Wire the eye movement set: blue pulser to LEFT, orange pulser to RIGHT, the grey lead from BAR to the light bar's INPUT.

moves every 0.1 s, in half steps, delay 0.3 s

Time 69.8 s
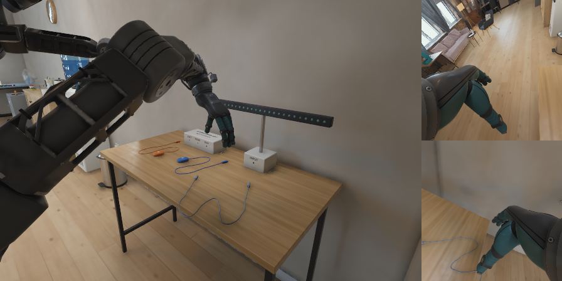C519 R507559428501599510565507424096t515488623i521606624m504606625r487607622e475503354 L381543487507600507600493494096t515512623i521394624m504394625r487393622e324488442

hold
R500496500 L500496500
R500486500e500488500 L500486500e500486500
R500474500e500472500 L500474500e500472500
R501462502e500460500 L500462500e500460500
R500454500e500456500 L500452500e500456500
R500446500e498454501 L500446500e501454497
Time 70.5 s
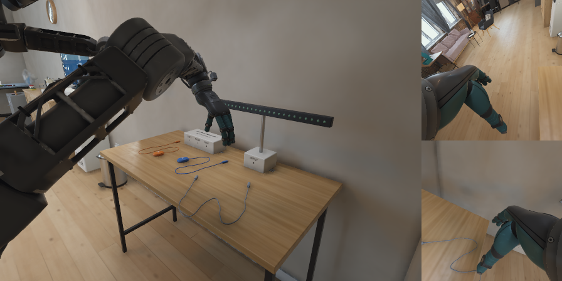C519 R507556428501599510565507424096t515488623i521606624m504606625r487607622e475500354 L381540487507600507600493494096t515512623i521394624m504394625r487393622e324485442

R500450500e498456501 L500452500e502456499
R500454500e498458501 L500454500e500458500
R500460500e500458500 L500460500e500460500
R500460500e500458500 L500460500e500458500
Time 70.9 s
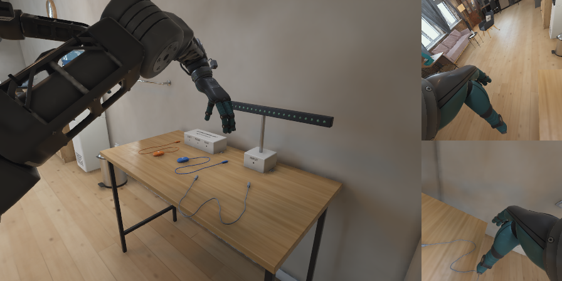C519 R508545428501599510565507424096t515488623i521606624m504606625r487607622e475490354 L381530487507600507600493494096t515512623i521394624m504394625r487393622e324475441

R500458500e500458500 L500460500e500458500
R500458500e500458500 L500458500e500458500
R500460500e502458499 L500458500e500458500
R500458500e502458499 L500458500e500458500
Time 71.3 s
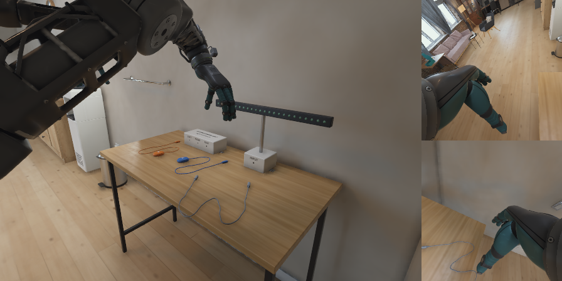C519 R508535428501599510565507424096t515488623i521606624m504606625r487607622e475481354 L381519487507600507600493494096t515512623i521394624m504394625r487393622e324466441

R500458500e500458500 L500458500e500458500
R500458500e500458500 L500458500e500458500
R500458500e500458500 L500458500e500458500
R500462500e502460499 L500464500e501460502
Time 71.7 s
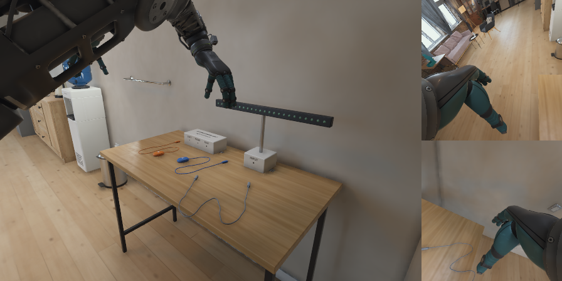C519 R508527428501599510565507424096t515488623i521606624m504606625r487607622e475472354 L381511487507600507600493494096t515512623i521394624m504394625r487393622e324457441

R500474500e503462501 L500474500e499462503
R500488500 L500486500
hold
hold
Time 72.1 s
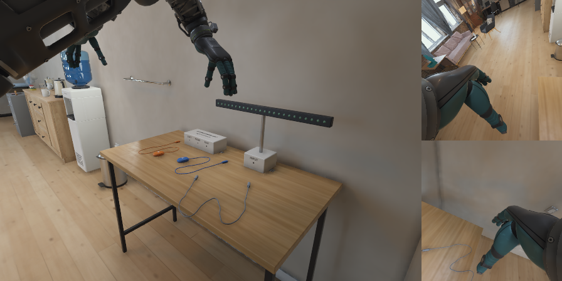C519 R508519428501599510565507424096t515488623i521606624m504606625r487607622e475464354 L381503487507600507600493494096t515512623i521394624m504394625r487393622e324449442

L500498500
hold
hold
B502500496
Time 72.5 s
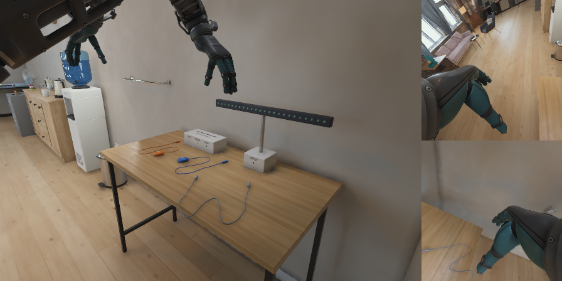C519 R508519428501599510565507424096t515488623i521606624m504606625r487607622e475463354 L381503487507600507600493494096t515512623i521394624m504394625r487393622e324448442

B506500487
B513500474
B519500461
B525501451
B529502442
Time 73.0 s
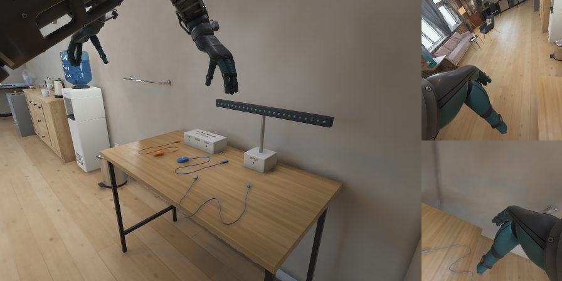C519 R511519426501599510563507423096t515488623i521606624m504606625r487607622e478463352 L386503488507600507599493491096t515512623i521394624m504394625r487393622e330448445

B533503434
B536505427
B538508423
B539510422
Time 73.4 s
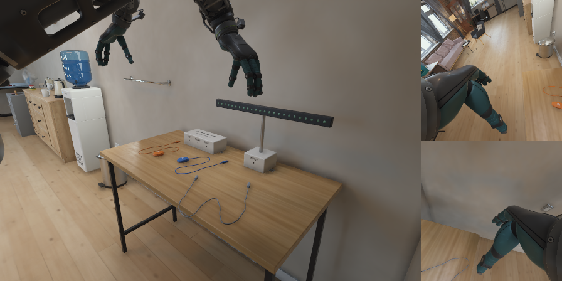C519 R530519413503599510550507414096t515488623i521606624m504606625r487607622e486463344 L416503493508600505597494476096t515512623i521394624m504394625r487393622e356448461

B538512422
B536514425
B533515429
B529515436
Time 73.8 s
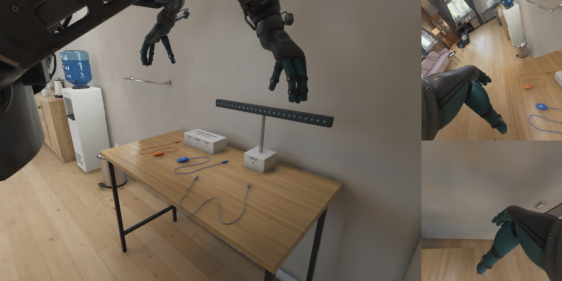C519 R552519390505599509529507405096t515488623i521606624m504606625r487607622e494463333 L460503495509600504589494455096t515512623i521394624m504394625r487393622e394448477

B524515444
B519513454
B514510464
B509506476
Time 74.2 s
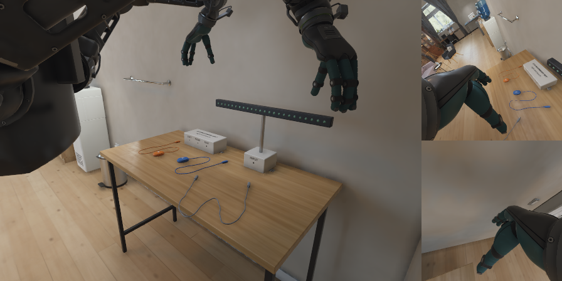C519 R566519369507599508509507401096t515488623i521606624m504606625r487607622e496463326 L496503490509600502578494438096t515512623i521394624m504394625r487393622e426448486

B504503489
hold
hold
hold
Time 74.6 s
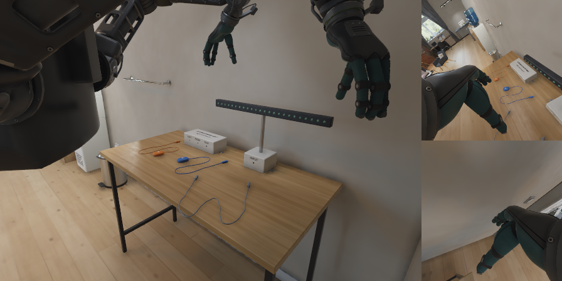C519 R569519359508599507500507400096t515488623i521606624m504606625r487607622e496463323 L512503485510600501572494431096t515512623i521394624m504394625r487393622e439448488

hold
hold
hold
L500502500
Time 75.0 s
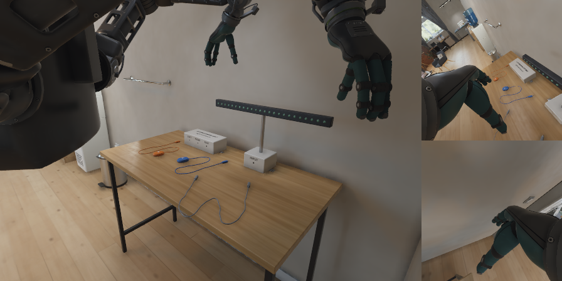C519 R569519359507599507500507400096t515488623i521606624m504606625r487607622e496463323 L511503485510600501572493431096t515512623i521394624m504394625r487393622e438448488

L502504503499498498500
L504510507497494495500
L506518510494490490500
L508526514492488486500
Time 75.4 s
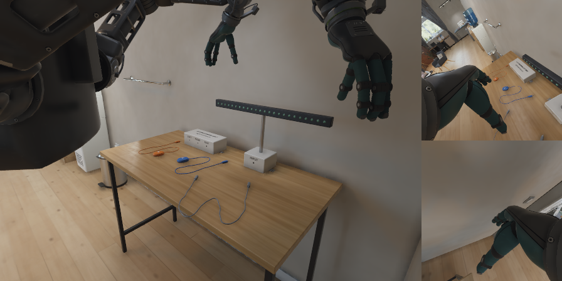C519 R569519359507599507500507400096t515488623i521606624m504606625r487607622e496463323 L511504486510600501572493431096t515512623i521394624m504394625r487393622e438448488

L508530516491484485500
L510536517489480481500
L512542521487476478500
L513548522483470475500e483538541
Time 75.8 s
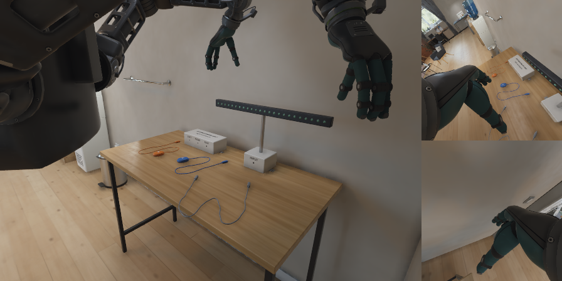C519 R569519359507599507500507400096t515488623i521606624m504606625r487607622e496463323 L513508488518598497576484437096t515512623i521394624m504394625r487393622e437451492

L515554521480466475500e480544545
L517558520477462474500e478546544
L516562518474456473500e475550543
L516568518472452473500e471558545
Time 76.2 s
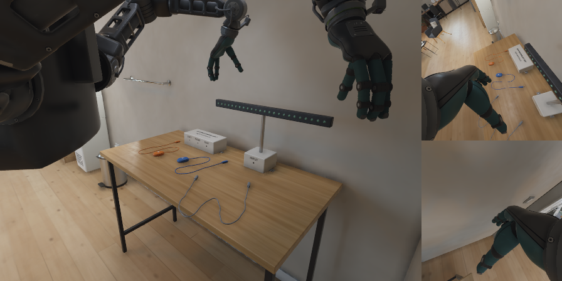C519 R569519359507599507500507400096t515488623i521606624m504606625r487607622e496463323 L517517492535593491582465455096t515512623i521394624m504394625r487393622e433458500

L517570516467448473500e469564545
L516572511464442475500e466570544
L516574507460438477500e464576541
L515574502455434480500e459582537
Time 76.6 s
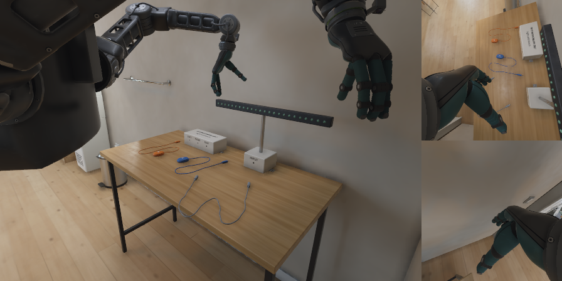C519 R569519359507599507500507400096t515488623i521606624m504606625r487607622e496463323 L521531496556582489582443492096t515512623i521394624m504394625r487393622e427470509

L513574499450430483500
L513572494447428485500
L514572492442426489500
L513570487435424490500
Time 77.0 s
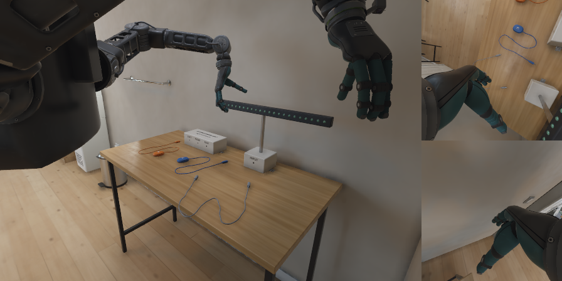C519 R569519359507599507500507400096t515488623i521606624m504606625r487607622e496463323 L526548497573568498558439554096t515512623i521394624m504394625r487393622e420487517

L513566483430424493500
L513560478427426495500
L513552478422426496500
L514548480418426496500e454612479
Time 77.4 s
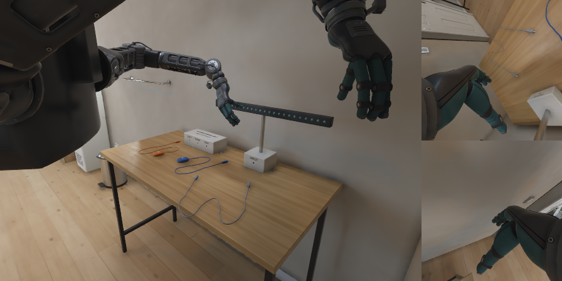C519 R569519359507599507500507400096t515488623i521606624m504606625r487607622e496463323 L529561496576564509518467593096t515512623i521394624m504394625r487393622e411507520

L515542482414426496500e456610470
L514534485411428493500e456606461
L509528492410428491500e458602453
L503526498409430489500
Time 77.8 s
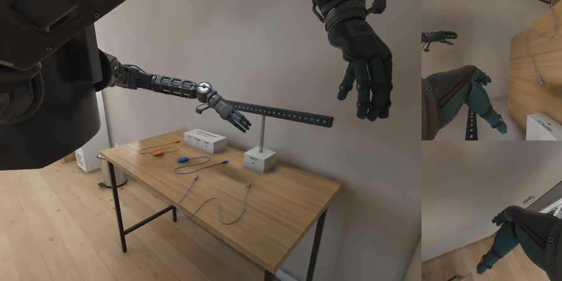C519 R569519359507599507500507400096t515488623i521606624m504606625r487607622e496463323 L531572491572569510464524590096t515512623i521394624m504394625r487393622e401530516

L498522504410432487500
L492524510413434487500e466584436
L485524514416436485500e471574433
L479522520421438482500e475568431
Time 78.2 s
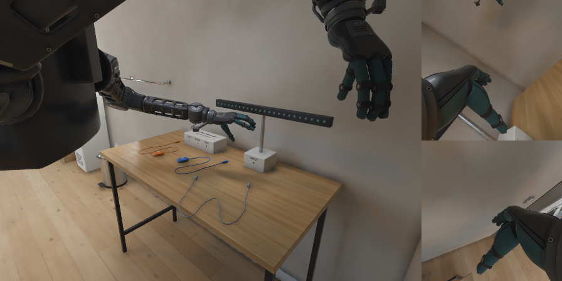C519 R569519359507599507500507400096t515488623i521606624m504606625r487607622e496463323 L533578490573568502435570529096t515512623i521394624m504394625r487393622e393550505

L471524525425440480500e476562430
L464526526432442480500e479554431
L459524529440442482500e485546432
L456524531446444484500e488540437
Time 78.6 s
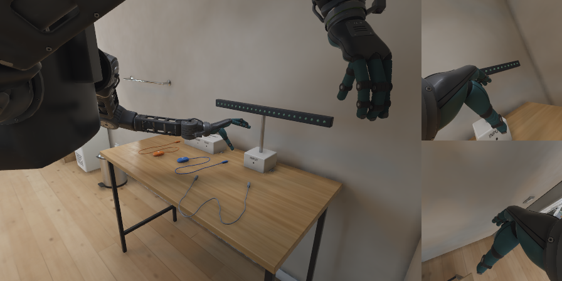C519 R569519359507599507500507400096t515488623i521606624m504606625r487607622e496463323 L530583493581558498448572453096t515512623i521394624m504394625r487393622e387565491

L453526531451446485500e492534444
L449526528459448487500e494530448
L447526525465450489500e496524451
L450526521469454491500e496520455
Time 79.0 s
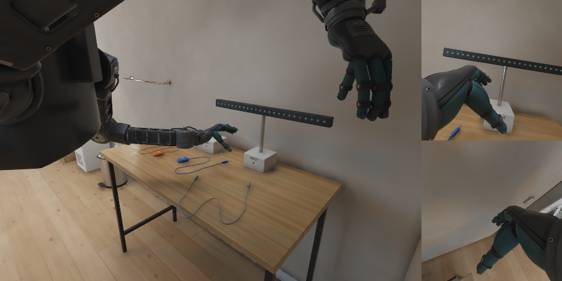C519 R569519359507599507500507400096t515488623i521606624m504606625r487607622e496463323 L521588500587548510485545412096t515512623i521394624m504394625r487393622e384573478

L452526517473460493500e499516461
L454522514476464496500e500514465
L457520510480468498500e500512469
L462518507483472499500e501510474
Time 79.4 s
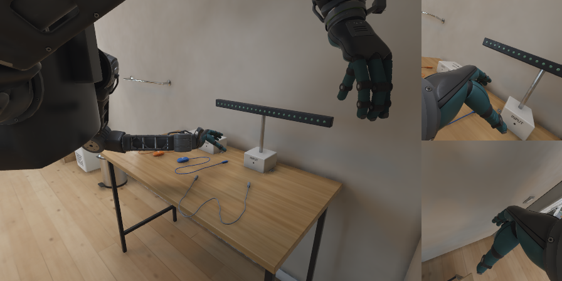C519 R569519359507599507500507400096t515488623i521606624m504606625r487607622e496463323 L509593505585545528521520404096t515512623i521394624m504394625r487393622e383578468

L467516504486476497500e501508478
L473514502489480497500e501508483
L479512501493486500500e502506487
L488506500496490500500e502504492
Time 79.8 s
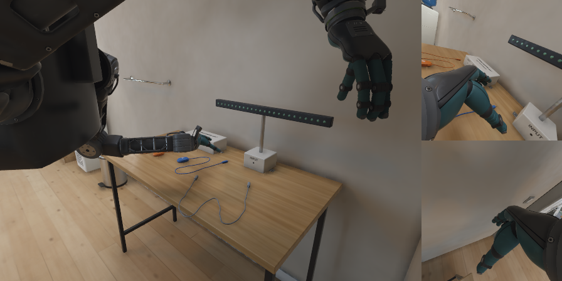C519 R569519359507599507500507400096t515488623i521606624m504606625r487607622e496463323 L500598507578548539542505410096t515512623i521394624m504394625r487393622e383580462

L495502499
hold
hold
hold
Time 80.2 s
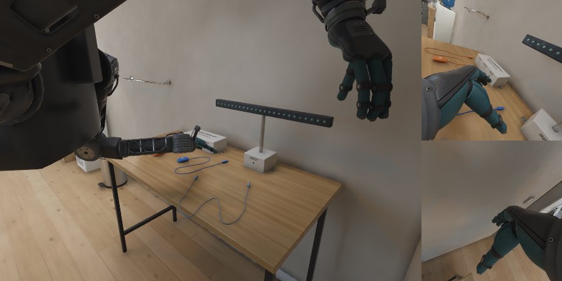C519 R569519359507599507500507400096t515488623i521606624m504606625r487607622e496463323 L496600508575550544551500414096t515512623i521394624m504394625r487393622e383580460

hold
Li498500500m500512501r500507501
Li496500500m500543488r500533498
Li495500500m501559464r502562474
Lm502545454r502555453
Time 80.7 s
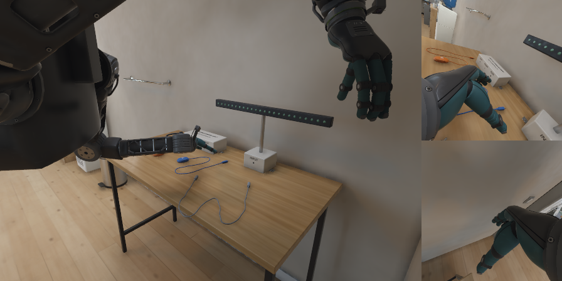C519 R569519359507599507500507400096t515488623i521606624m504606625r487607622e496463323 L496600507574550545551500414096t515512623i521394624m504396626r488394622e383580460

Li498500500m502520465r504530450
Lr502507472
Lm501502493
Lm500501495r500500495
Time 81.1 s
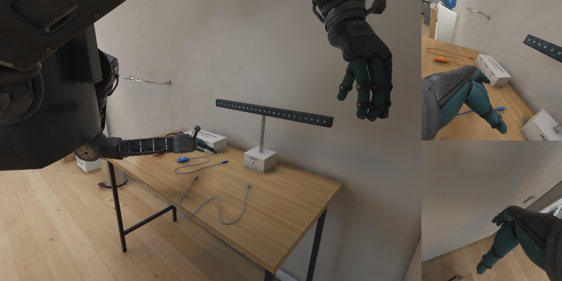C519 R569519359507599507500507400096t515488623i521606624m504606625r487607622e496463323 L496600507574550545551500414072t515512623i516396624m506455582r490459579e383580460

L507506508498500504500t500490501i500510501
L521518523493500511500t500488501i500511501m500500499
L537528541488500519500t500487501i500513500
L549534554483500526500t500490497i499513490
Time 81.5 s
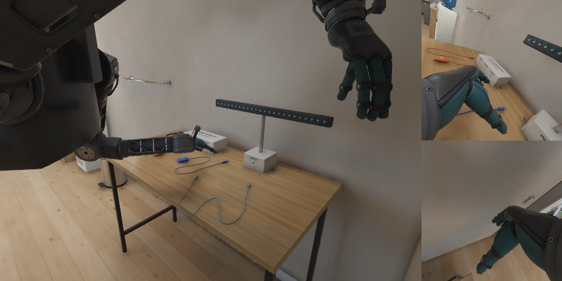C519 R569519359507599507500507400096t515488623i521606624m504606625r487607622e496463323 L497600508574551544551500414068t515510624i516397625m506457574r490459567e384581460

L555544560481500530500t500489490i500514484e586508537
L556558557483500529500t501487483i501512484e587502536
L545566547485500525500t501491485i502510491e576500524
L531564532488500519500t501489491i502510497e557498512
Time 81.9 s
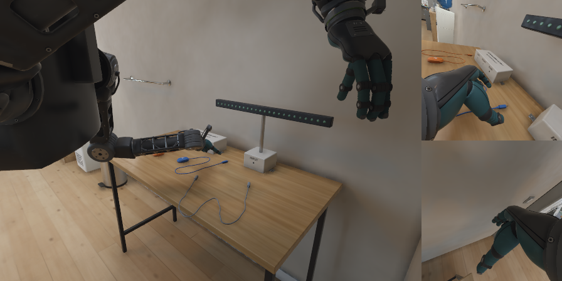C519 R569519359507599507500507400096t515488623i521606624m504606625r487607622e496463323 L506609518564567538551500414041t515493621i515418616m506457574r490459566e398583466

L517548520493500511500t500489497i500505500e535498507
L506522510t501489499i500505500
Lt500498499i500504500
Lt500501500
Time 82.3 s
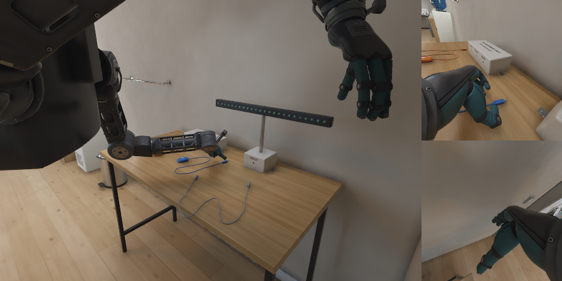C519 R569519359508599507500507400096t515488623i521606624m504606625r487607622e496463323 L513622526553579532551500414021t517479607i517429608m506457574r490459566e411583470

Lt500502500
Lt500497500
Lt500499499i500502499
Lt500494498i501507497m500500498r500500498
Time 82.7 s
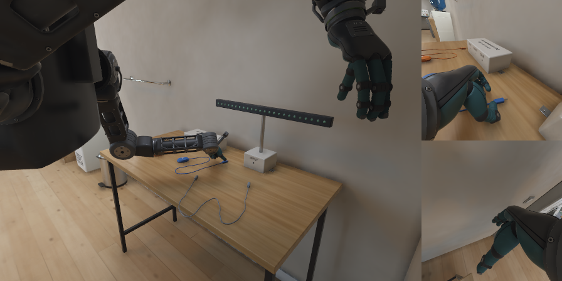C519 R569519359507599507500507400096t515488623i521606624m504606625r487607622e496463323 L513622526553579531551500414016t517476606i517433608m506457574r490459566e411583470

Lt500499500i500502500m500500499r500501500
Lt501494499i501504499m500500498r500500498
Lt500501501i499496502m500500501r500500501
hold
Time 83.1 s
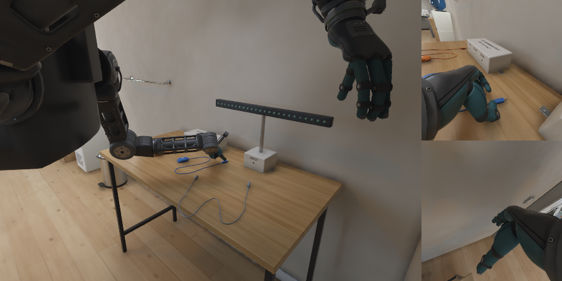C519 R569519359507599507500507400096t515488623i521606624m504606625r487607622e496463323 L513622526553579531551500414010t517472605i518438606m507457573r490460565e411583470

hold
L516514511493500511500
L530530519488498519500
L530534519490498518500
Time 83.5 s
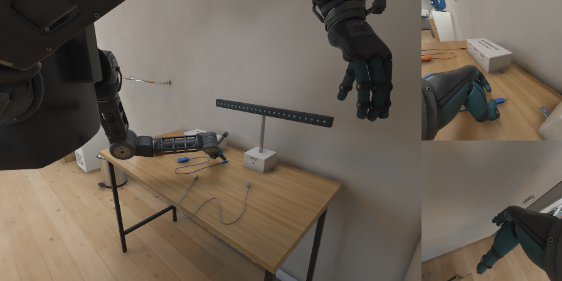C519 R569519359507599507500507400096t515488623i521606624m504606625r487607622e496463323 L513622526553579531551500414012t517473606i517434608m507457574r490460566e411583470

L514536508491500512500
L501530502495500508500
L497520499
hold
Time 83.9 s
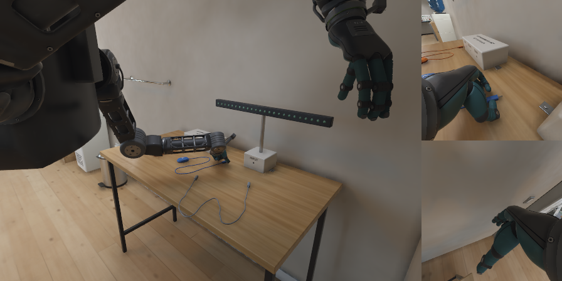C519 R569519359508599507500507400096t515488623i521606624m504606625r487607622e496463323 L518629529543587526552500415013t517473606i517434608m507457574r490460566e422582471

L500502500
Li500499500
hold
hold
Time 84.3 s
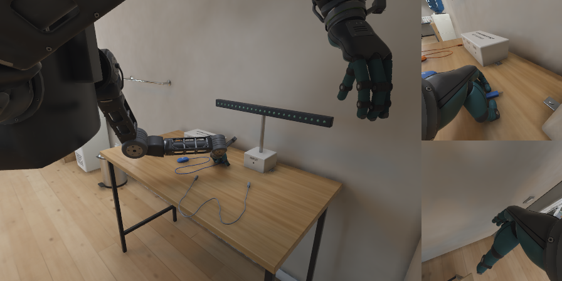C519 R569519359507599507500507400096t515488623i521606624m504606625r487607622e496463323 L517632529542587525552500415013t517473606i517433607m507457574r490460566e423582471

L500506500
L500508500t501500501
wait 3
Lt500495501i500504501
hold
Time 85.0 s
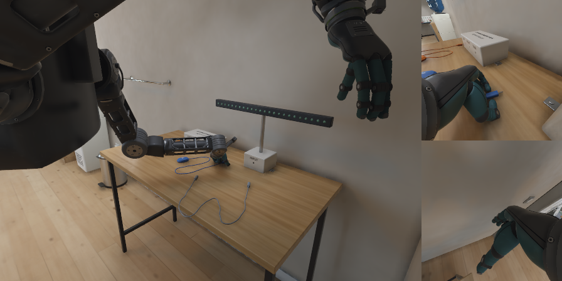C519 R569519359507599507500507400096t515488623i521606624m504606625r487607622e496463323 L517632530542587525552500415012t518473606i518434607m507457574r490460566e423582471

L499506498t499496500i500504501
Lt499498500i500505501
hold
Lt499502500i500505500
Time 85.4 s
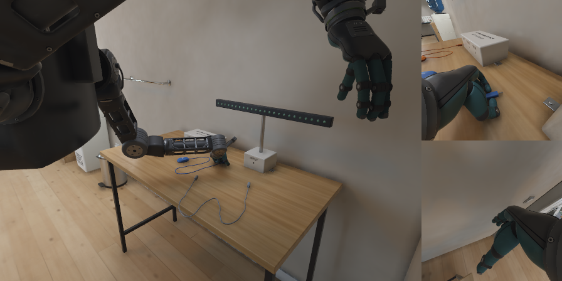C519 R569519359507599507500507400096t515488623i521606624m504606625r487607622e496463323 L517632530542587525552500415007t519469607i518437608m507457574r490460566e423582471

Lt500504500i501505500
Li501505500
Li500505500
Li500504500
